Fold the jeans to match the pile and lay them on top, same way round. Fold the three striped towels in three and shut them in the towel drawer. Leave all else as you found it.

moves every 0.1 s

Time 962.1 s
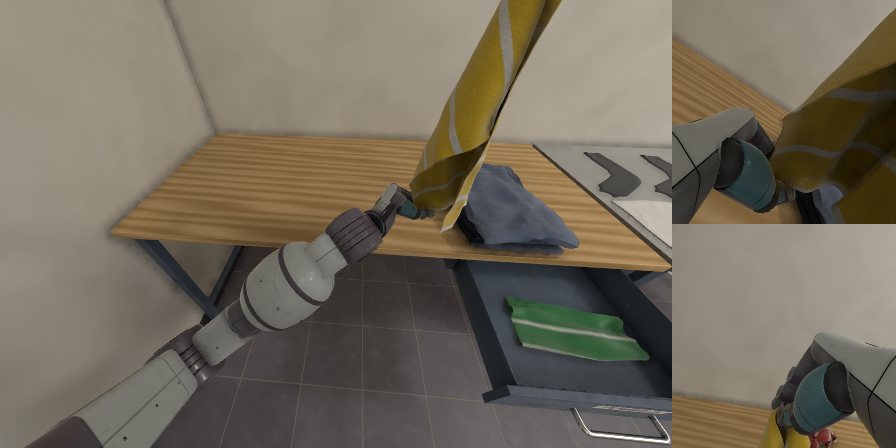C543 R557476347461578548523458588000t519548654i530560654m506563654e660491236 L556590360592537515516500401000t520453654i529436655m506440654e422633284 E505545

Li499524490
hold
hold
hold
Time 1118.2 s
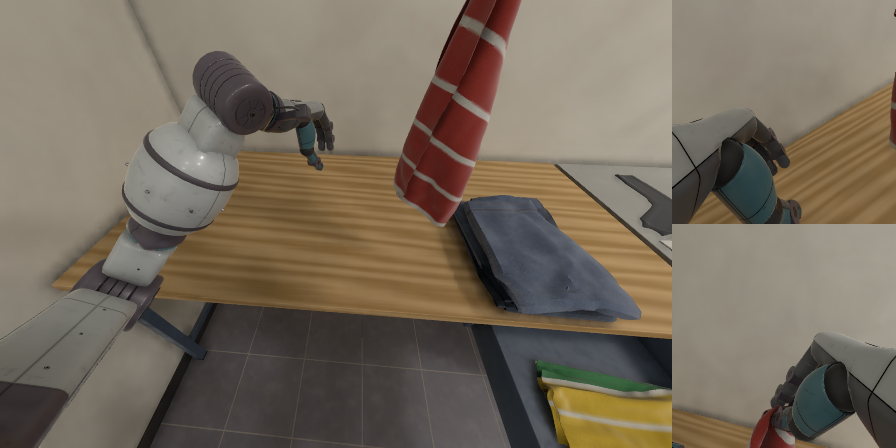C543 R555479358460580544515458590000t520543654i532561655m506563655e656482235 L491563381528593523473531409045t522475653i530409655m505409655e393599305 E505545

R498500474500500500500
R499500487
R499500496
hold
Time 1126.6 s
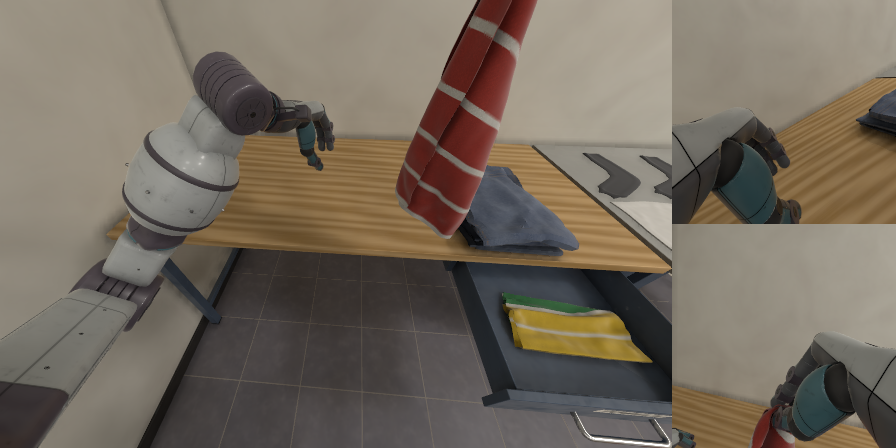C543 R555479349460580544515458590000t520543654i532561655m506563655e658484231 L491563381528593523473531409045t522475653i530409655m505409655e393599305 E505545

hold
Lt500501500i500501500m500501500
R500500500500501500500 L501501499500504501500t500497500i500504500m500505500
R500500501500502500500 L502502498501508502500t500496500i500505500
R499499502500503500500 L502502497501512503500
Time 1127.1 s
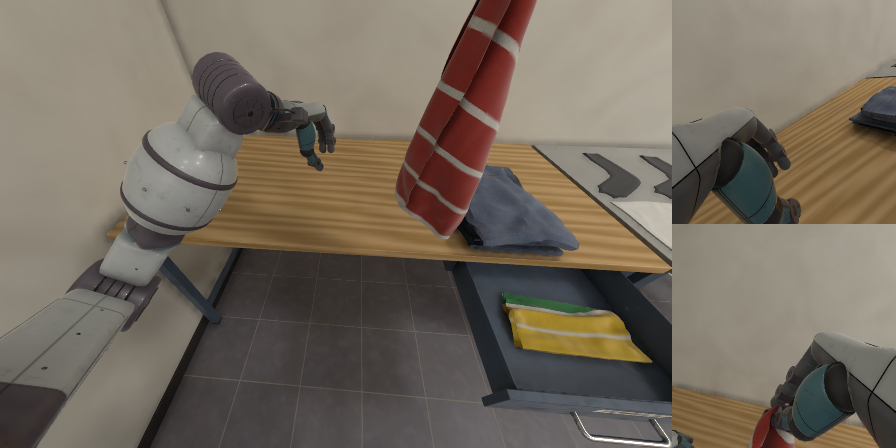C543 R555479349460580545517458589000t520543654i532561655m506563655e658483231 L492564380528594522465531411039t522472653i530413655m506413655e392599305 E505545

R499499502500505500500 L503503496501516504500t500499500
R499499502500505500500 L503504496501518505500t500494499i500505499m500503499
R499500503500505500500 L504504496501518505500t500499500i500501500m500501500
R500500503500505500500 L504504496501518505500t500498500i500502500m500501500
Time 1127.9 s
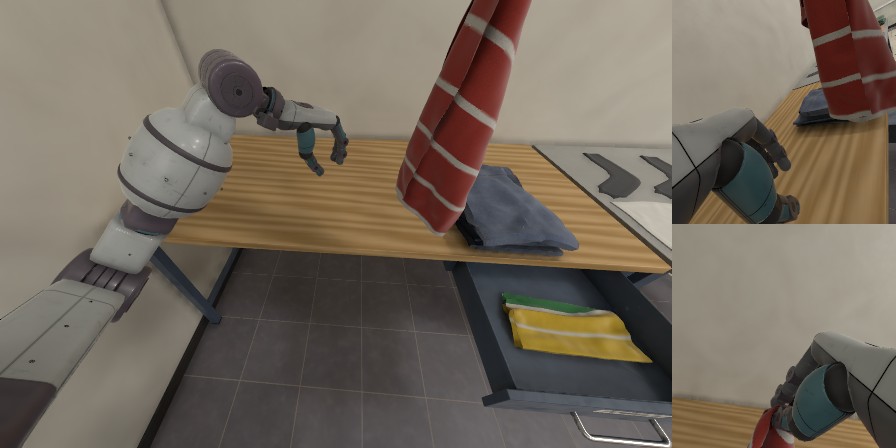C543 R554478351467580550528458586000t520543654i532561655m506564656e654477233 L495567376522597512424525441035t521470653i530415654m506414654e389593307 E505545

R499499502500505500500 L505504495501518505500
R499499502500505500500 L505503495503517503500
R499500502500505500500 L504504495506516502500
R499500502500504500500 L503504494509515501500
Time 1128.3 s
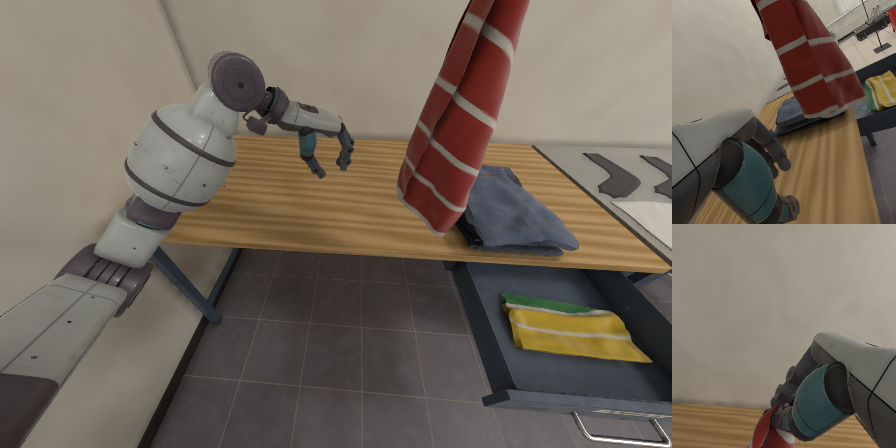C543 R554478352471580552535458584000t520543654i531561655m506564656e652474234 L497569374520597514409523466035t521470653i530414654m506414654e390592309 E505545

R499499502501504499500 L504503494510515500500
R500499502500504500500 L504503494511515500500
R499499502500504500500 L504504494511515500500
R499500502500504500500 L504504494511515499500
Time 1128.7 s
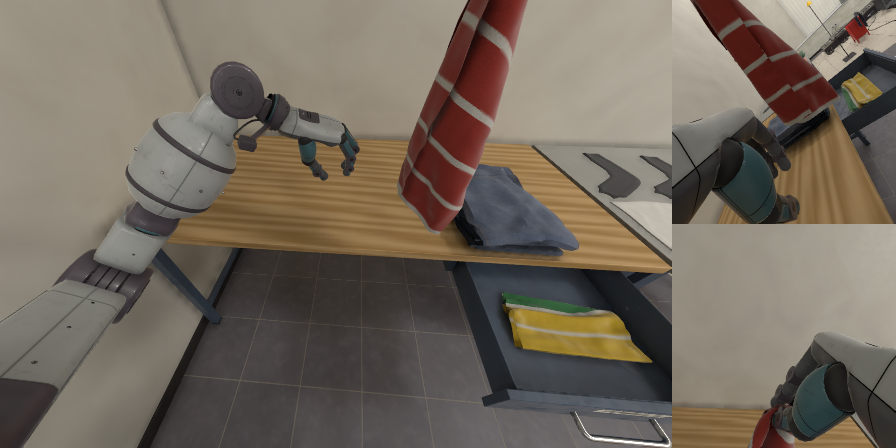C543 R554477353474580554540458582000t520543654i531561655m506564656e650471235 L499570372524594525404527491035t521470653i530414654m506414654e390594307 E505545

R499500502500504500500 L503504495511515499500
R499500502500504500500 L503504495511515500500
R500499502500504499500 L504503495510515500500
R500499502500504500500 L504504495510515500500
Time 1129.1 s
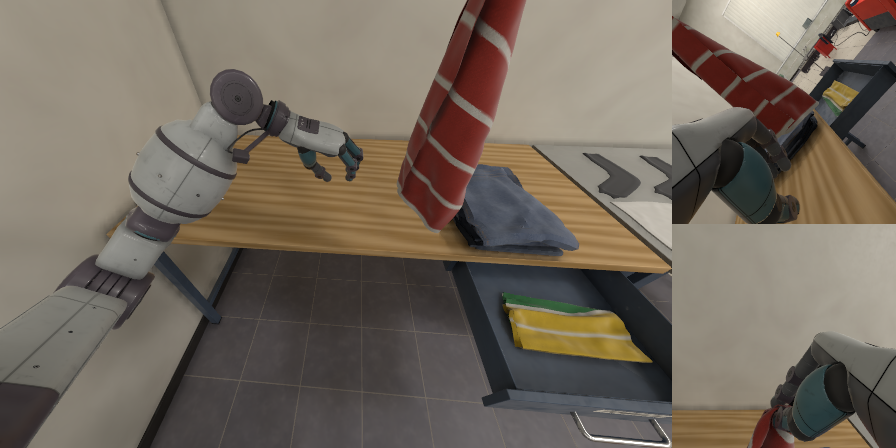C543 R554477354477580555544458579000t520543654i531561655m506564656e648468236 L501571370531589534405527517035t521470653i530414654m506414654e390596305 E505545

R499499502500504500500 L504504495511515499500
R499500502500504500500 L504504494511515499500
R499499502500504500500 L503504494511515500500
R499499502500504500500 L503504495511515500500
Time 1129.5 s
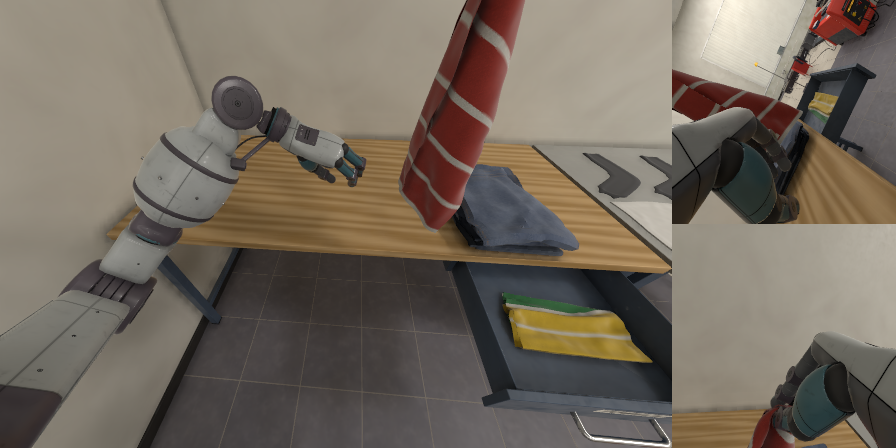C543 R554477355480580557549458576000t520544654i531561655m506564656e645465237 L503573368540582541412522542035t521470653i530414654m506414654e390599304 E505545

R499499501500504499500e495495505 L504504495511515500500
R499500501500504499500 L505504495510515500500
R500500502500504500500 L504505495510515500500
R500500503500504500500 L504505495511515500500
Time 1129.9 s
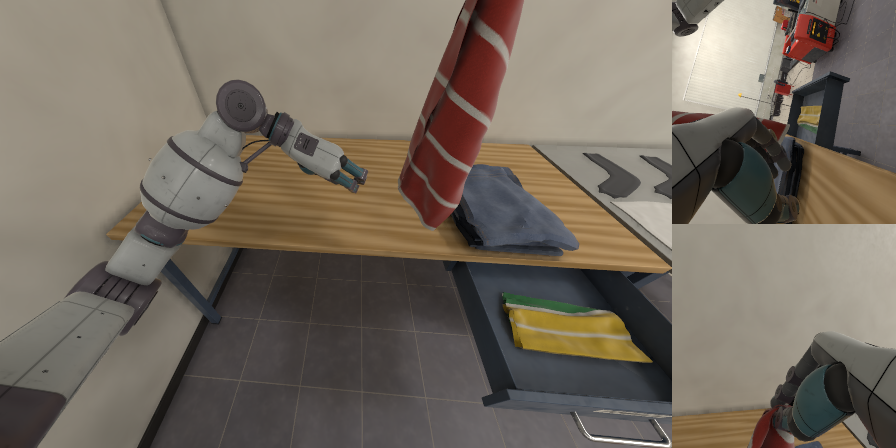C543 R554477356484580558553458574000t520544654i531561654m506564656e643463239 L505574366549575543424514563035t521470653i530414654m506414654e392600304 E505545

R499499502500504500500 L505504495511515500500
R499499501500504500500 L505504495511515500500
R499500501500504500500 L505504495511514499500
R499500502500504500500 L504505494511510496500
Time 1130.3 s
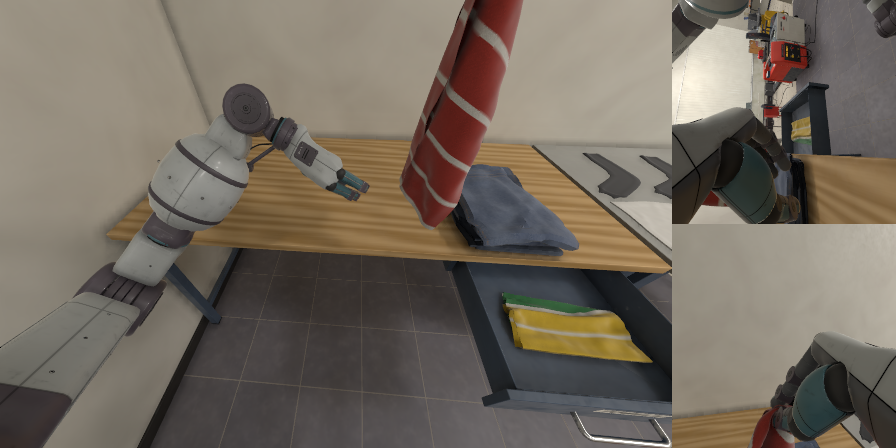C543 R554477356486580558557458571000t520544654i531561654m506564656e640460240 L507575364558568544437504578035t521470653i530414654m506414654e394601304 E505545

R499499502500503500500 L504506493511506492500
R499499502500503500500 L505507493511503489500
R499499501500504500500 L506507493511500486500
R500499502500504500500 L506507492511499485500
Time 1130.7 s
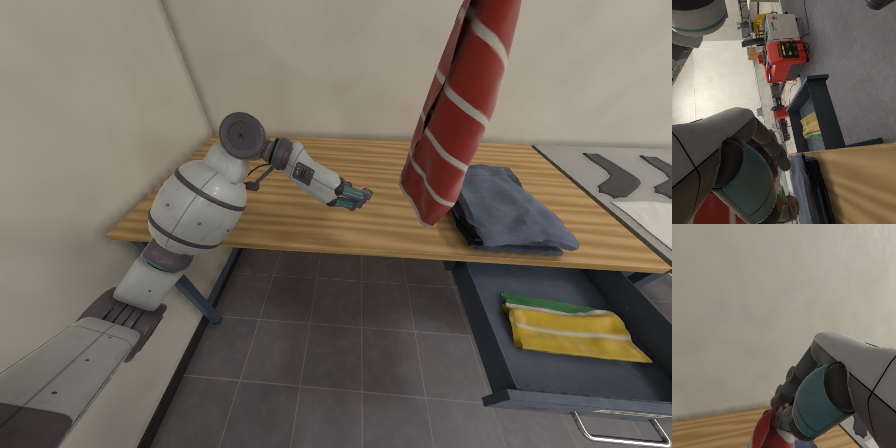C543 R553476357489580559561458567000t520544654i531561654m506564656e638457241 L510578361571548552441500581035t521470653i530414654m506414654e393611296 E505545

R500499502500503499500 L506507492511499484500
R499500502500503499500 L507507492511500484500
R499500502500504500500 L507508492511500484500
R500500502500504500500 L507508492511499485500
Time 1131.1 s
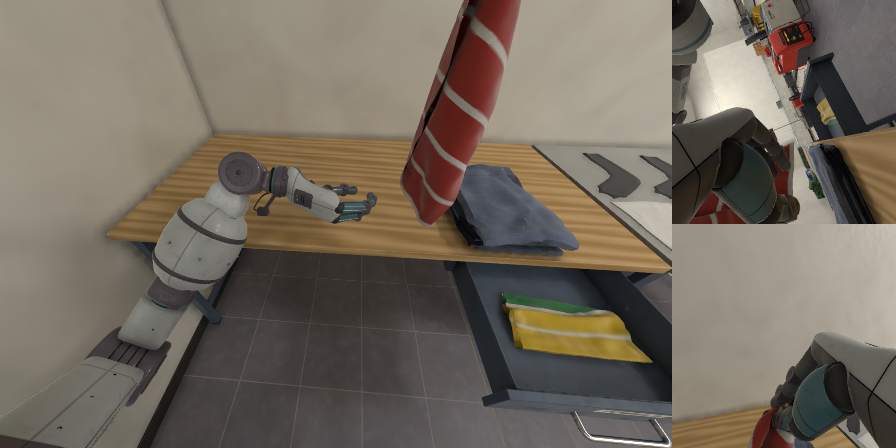C543 R553476358492580559564458565000t520544654i531561654m506564656e635455242 L513579358578525557441500581035t521470653i530414654m506414654e396624281 E505545

R499500501500503500500 L508508493511499485500
R499499501500503500500 L509507493512499485500
R500499502500504500500 L509508492512499484500
R500500502500504500500 L509508492511499484500
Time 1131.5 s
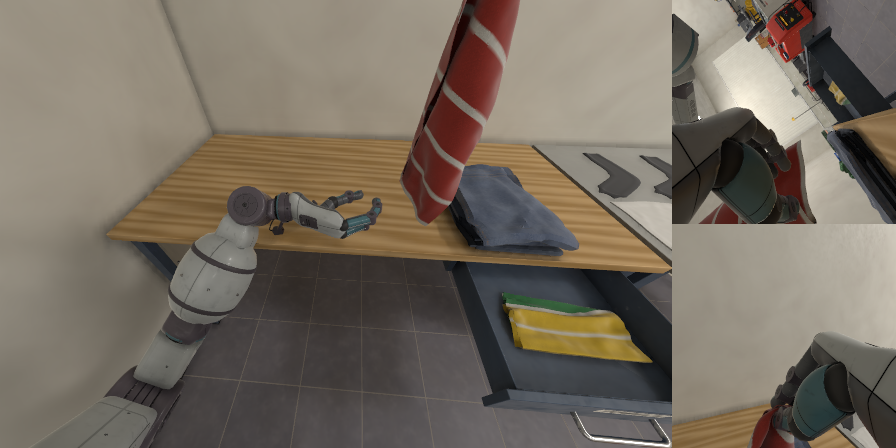C543 R553476359495580560567458561000t519544654i531561654m506564656e632453243 L517582355580494560440500580035t521470653i530414654m506414654e405637266 E505545

R499500502500503500500 L509508493510500485500
R499499501500502499500 L508506495509499488500
R500499501500502499500 L506505496507499491500
L503502497
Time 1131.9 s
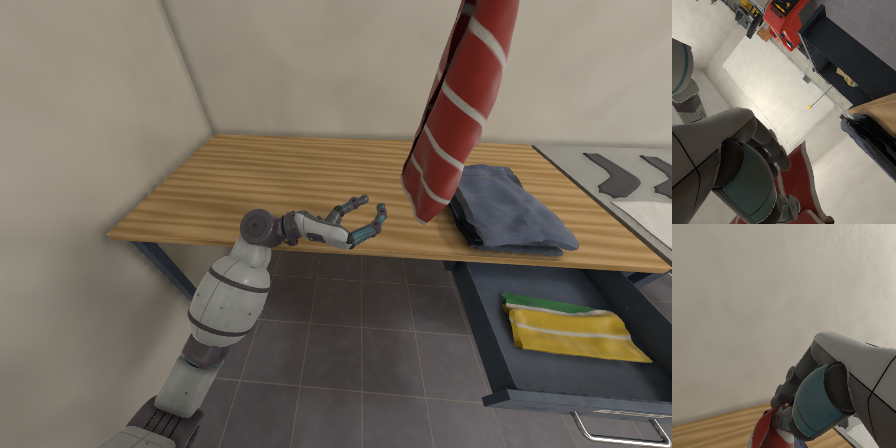C543 R553476359498580560569458559000t519544654i531561654m506564656e630451244 L520583353577475559439500579035t521470653i530414654m506414654e416645255 E505545

hold
L500500500500500500500
hold
hold
hold
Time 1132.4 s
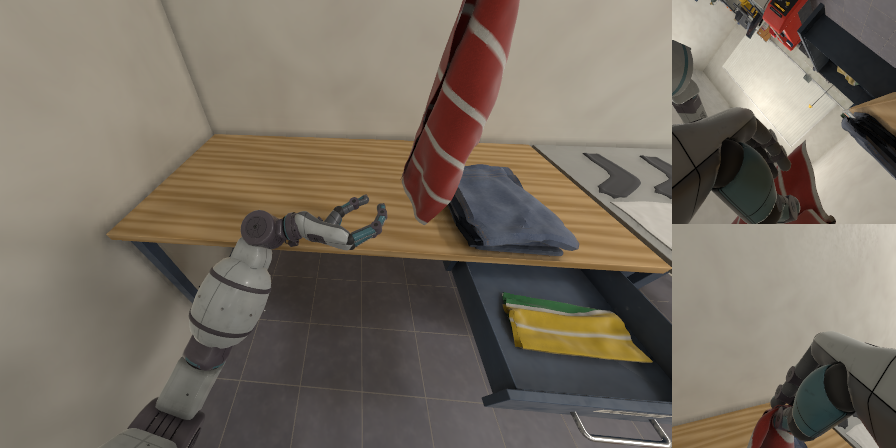C543 R553476359498580560569458559000t519544654i531561654m506564656e630451244 L520583353577474559439500579035t521470653i530414654m506414654e417646254 E505545

hold
hold
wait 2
L501499501
L502498502499500501500
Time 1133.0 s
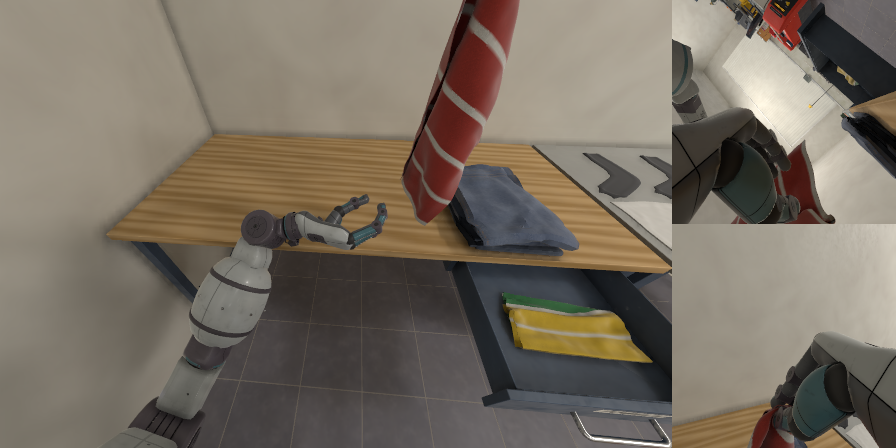C543 R553476359498580560569458559000t519544654i531561654m506564656e630451244 L520583353577475559439500579035t521470653i530414654m506414654e417646255 E505545

L503497502
L503496502499500502500
L503496502499500502500
L502497502
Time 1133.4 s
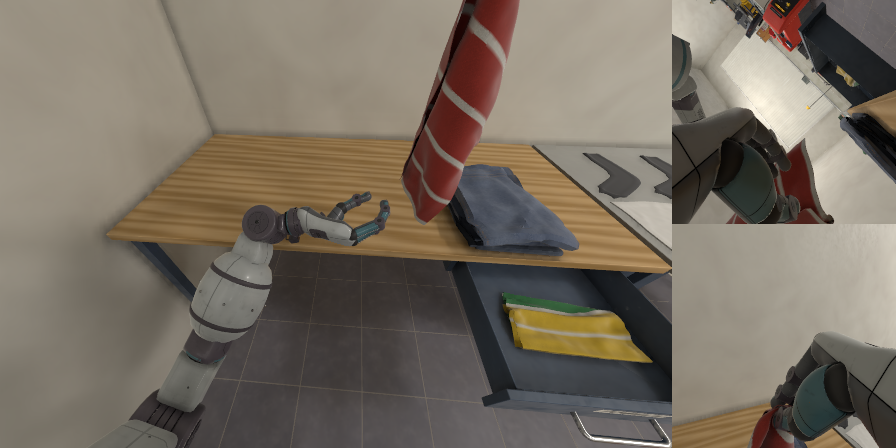C543 R553476359498580560569458559000t519544654i531561654m506564656e630451244 L521581354577477559439500579035t521470653i530414654m506414654e416645258 E505545

L502498502499500501500
L502497502498500502500
L503497502
L503497502499500501500
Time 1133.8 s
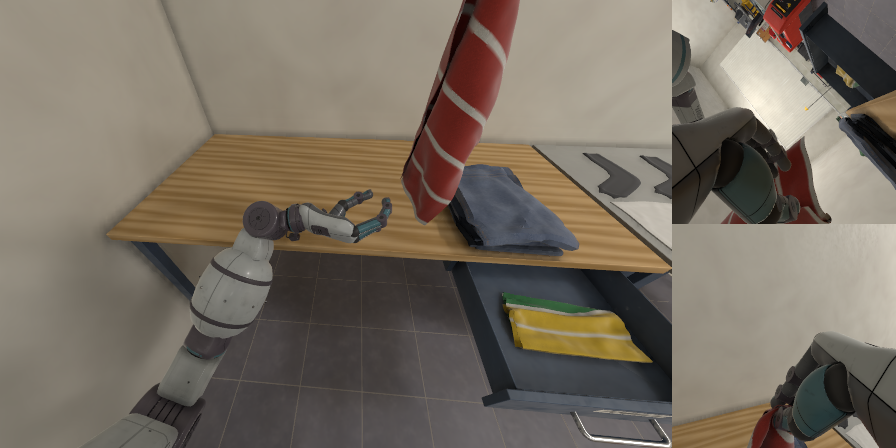C543 R553476359498580560569458559000t519544654i531561654m506564656e630451244 L522581355578480560439500579035t521470653i530414654m506414654e416644260 E505545

L503497502499500501500
L502496503499500502500
L502497503499500502500
L502497502
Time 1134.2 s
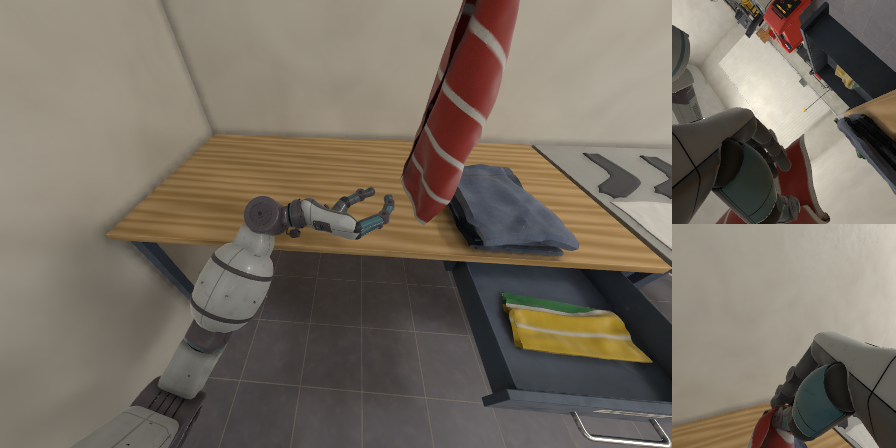C543 R553476359498580560569458559000t519544654i531561654m506564656e630451244 L523579356578483560439500579035t521470653i530414654m506414654e415642263 E505545

R500500500500500501500 L503497502499500501500
L503496502499500501500
L503497502499500502500
L503497502499500502500
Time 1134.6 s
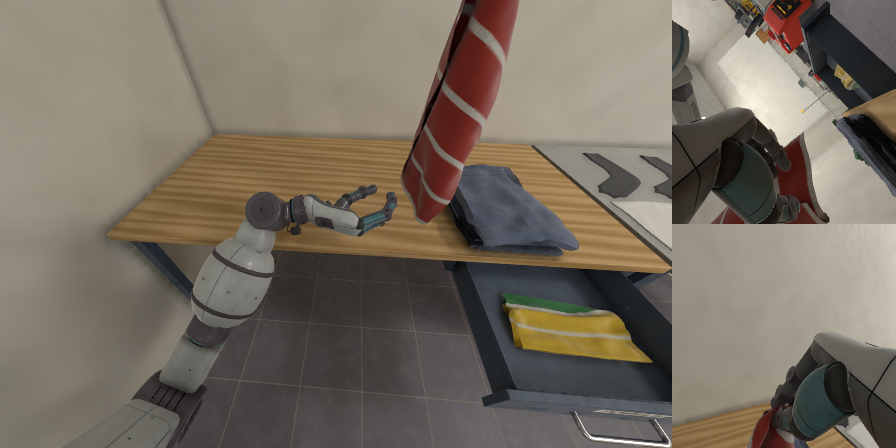C543 R553476359497580560569458559000t519544654i531561654m506564656e630451244 L524578357578485560439500579035t521470653i530414654m506414654e415641265 E505545

L503497502498500501500
L502497502499500501500
L502497502499500502500
L503496503
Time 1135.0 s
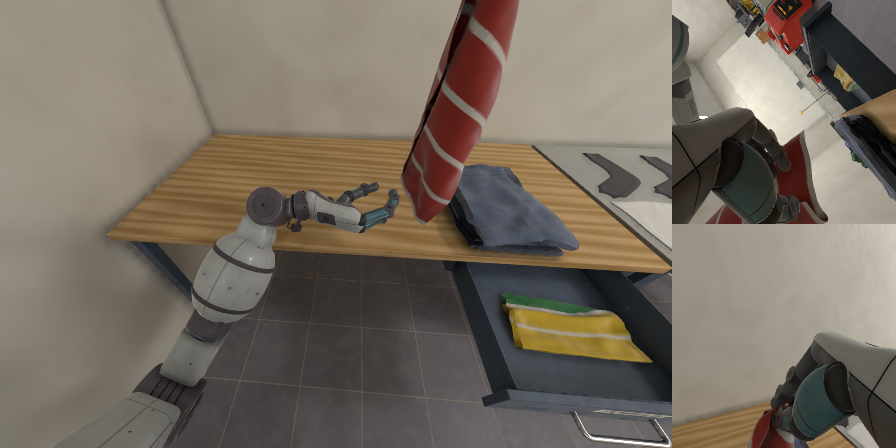C543 R553476359497580560569458559000t519544654i531561654m506564656e630451244 L526577358579488560439500579035t521470653i530414654m506414654e415640268 E505545

L503497503499500501500
L503497502499500501500
L502497502499500502500
L502497502499500502500
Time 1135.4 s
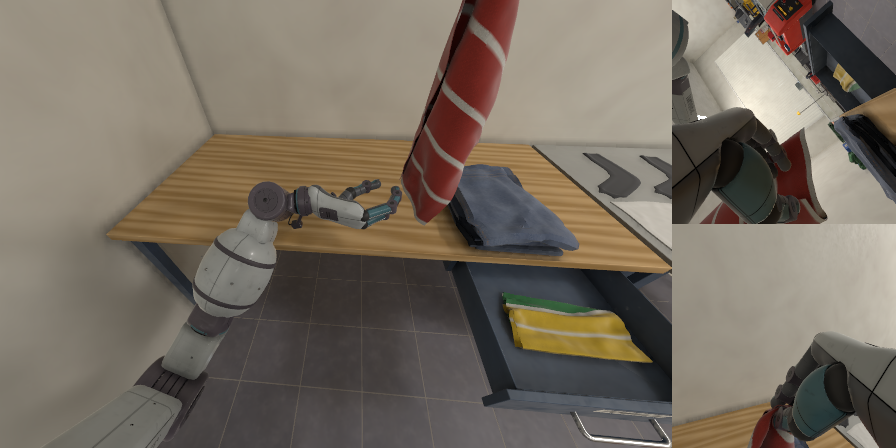C543 R553476359497580560569458559000t519544654i531561654m506564656e630451244 L527575359579490561439500579035t521470653i530414654m506414654e415638271 E505545

L503497502498500501500
L503497502498500501500
L503497502499500502500
L502497503
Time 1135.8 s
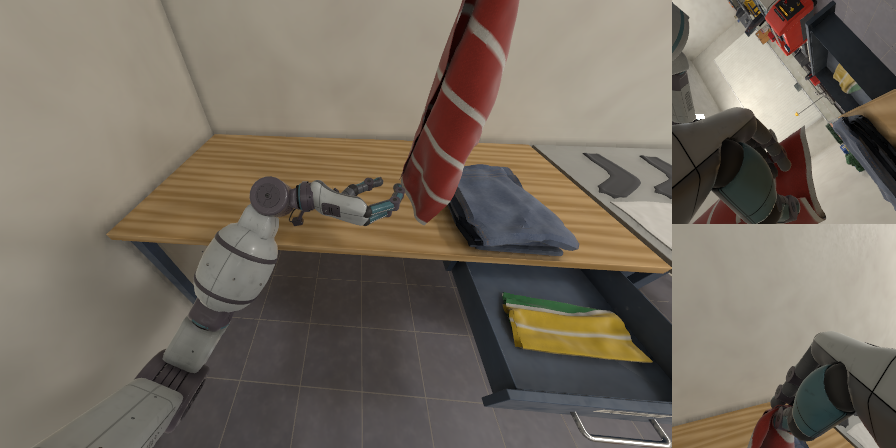C543 R553476359497580560569458559000t519544654i531561654m506564656e630451244 L528574359579493561439500579035t521470653i530414654m506414654e415637274 E505545

L502497503499500501500
L503497502498500501500
L503496502499500502500
L503496502499500502500
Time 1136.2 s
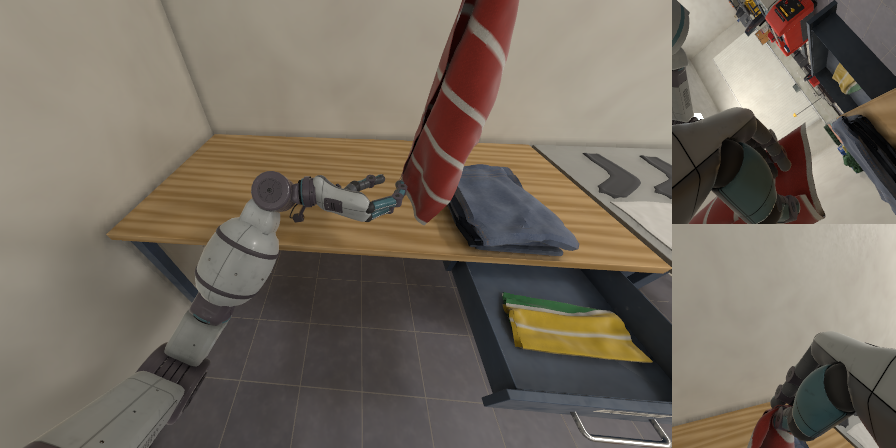C543 R553476359497580560569458559000t519544654i531561654m506564656e630451244 L529573361579496561439500579035t521470653i530414654m506414654e415635277 E505545

L502497502
L502498502499500501500
L503497502499500502500
L503496502499500502500
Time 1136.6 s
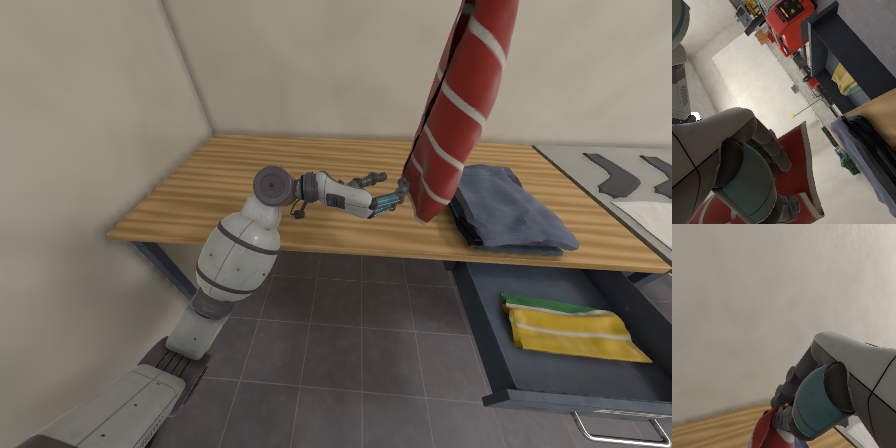C543 R553476359497580560569458559000t519544654i531561654m506564656e630451244 L531572362579499561439500579035t521470653i530414654m506414654e415634279 E505545

L502496503499500501500
L502497503499500501500
L503497502499500502500
L503497502499500502500
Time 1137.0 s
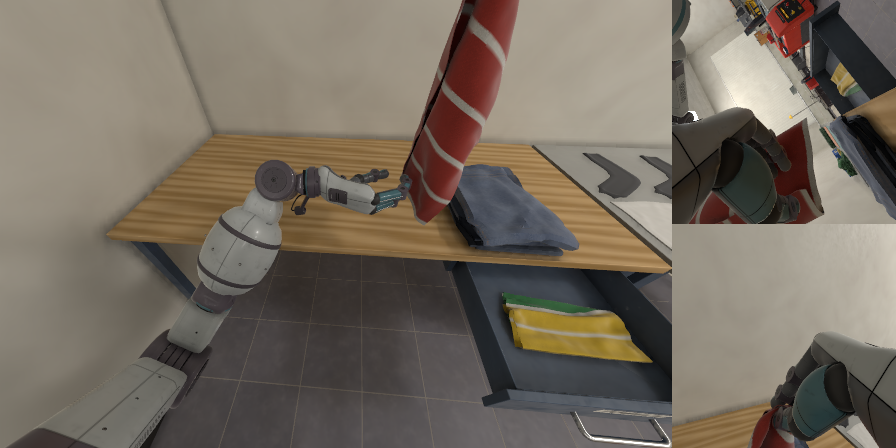C543 R553476359497580560569458559000t519544654i531561654m506564656e630451244 L531571363579501561439500579035t521470653i530414654m506414654e415632282 E505545

L503497502499500501500
L503497502499500501500
L503497502499500502500
L502497502498500502500
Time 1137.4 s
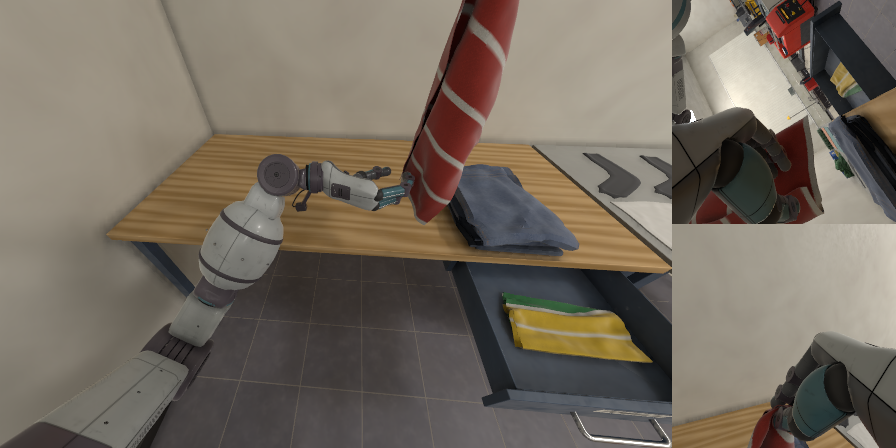C543 R553476359497580560569458559000t519544654i531561654m506564656e630451244 L533569364579504561439500579035t521470653i530414654m506414654e415630285 E505545

L502497502
L503497502499500501500
L503497502499500501500
L503497503499500502500
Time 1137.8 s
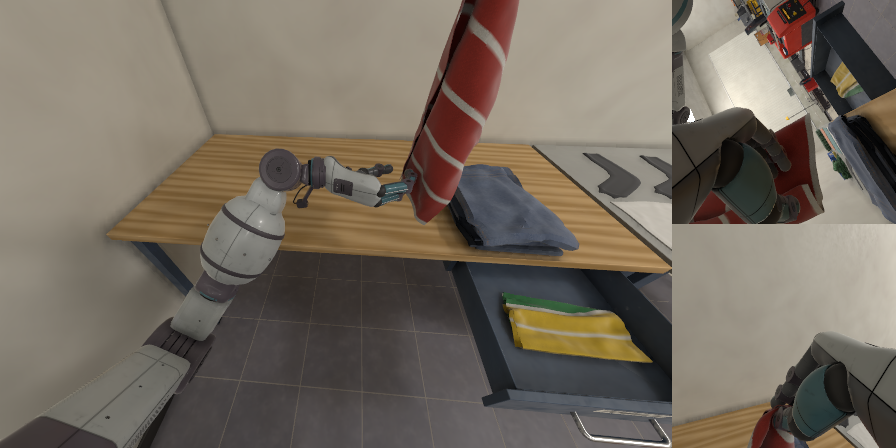C543 R553476359497580560569458559000t519544654i531561654m506564656e630451244 L534568364579506561439500579035t521470653i530414654m506414654e416629287 E505545

L502497503
L502497502499500501500
L502498501
hold
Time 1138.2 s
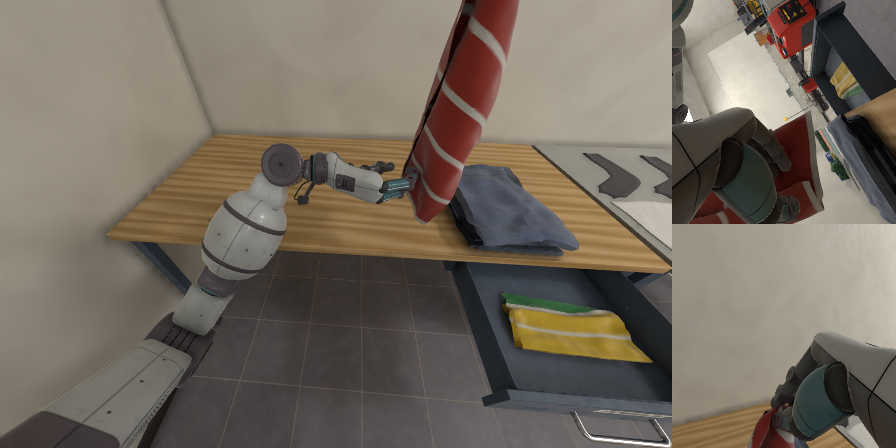C543 R553476359497580560569458559000t519544654i531561654m506564656e630451244 L535567365579508561439500579035t521470653i530414654m506414654e416627290 E505545

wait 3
L500500501
L500500502
L500500503
L500500503
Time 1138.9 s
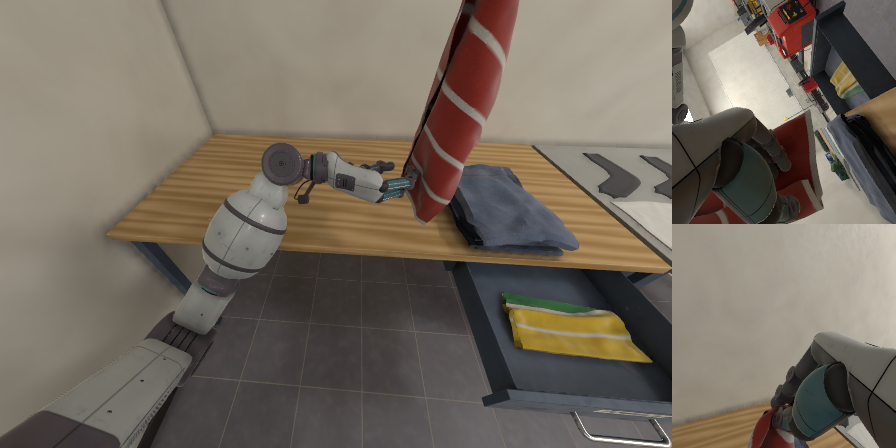C543 R553476359497580560569458559000t519544654i531561654m506564656e630451244 L535567366579508561439500579035t521470653i530414654m506414654e417627290 E505545

L501500503
L501500503500500501500
L500500503
L500500503
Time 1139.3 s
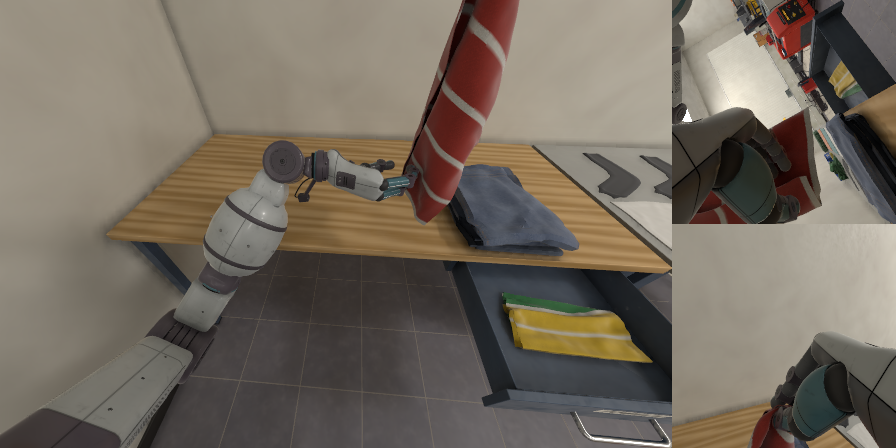C543 R553476359497580560569458559000t519544654i531561654m506564656e630451244 L535567367579509561439500579035t521470653i530414654m506414654e417626291 E505545

L500501502
L500501502
L500500503
L500500503
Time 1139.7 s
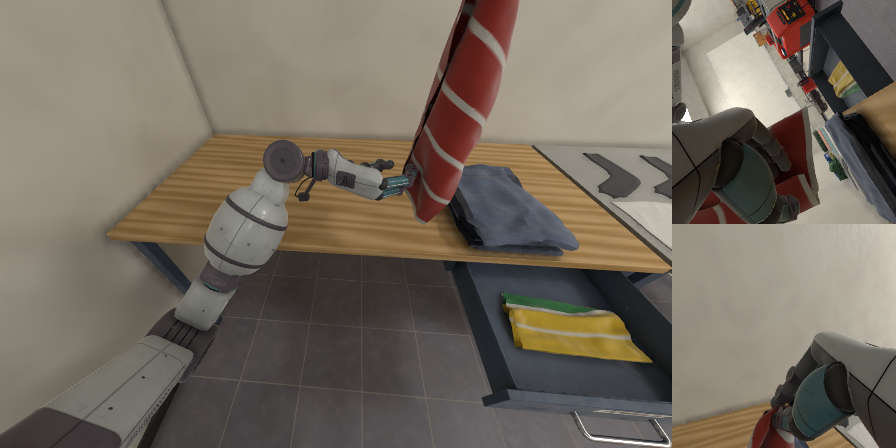C543 R553476359497580560569458559000t519544654i531561654m506564656e630451244 L535568368579509561439500579035t521470653i530414654m506414654e417626292 E505545

L501500503
L501500503
L500500503
L500501502
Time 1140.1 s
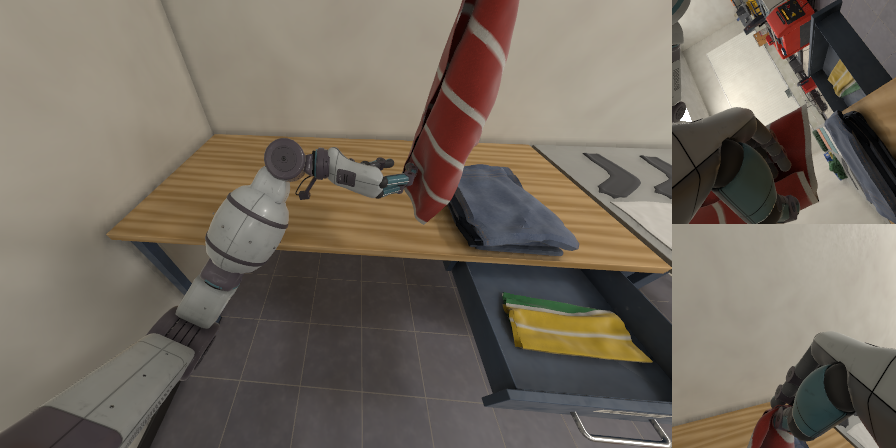C543 R553476359497580560569458559000t519544654i531561654m506564656e630451244 L535567370579509561439500579035t521470653i530414654m506414654e418625292 E505545

L500501502
L500500503
L500500503
L500500503
